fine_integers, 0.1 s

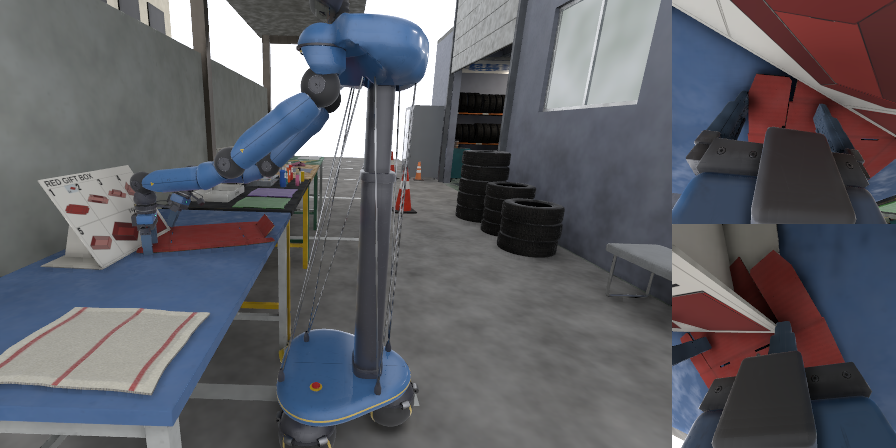R 714 -111 831, 35 30 -89, 7 -95 -29, 0. L 674 126 816, 2 -7 -100, 32 -95 7, 94. Base. Camera 9 1308 1232, 1 -97 -26, -100 -2 3
71412,-11126,83084,-27920,-252,-5165,0,67360,12623,81592,30328,4987,189,9400,0,0,0

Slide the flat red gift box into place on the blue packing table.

70992,-9468,82837,-27580,-535,-4909,0,67614,11001,81339,29790,4829,284,9371,0,1,-1
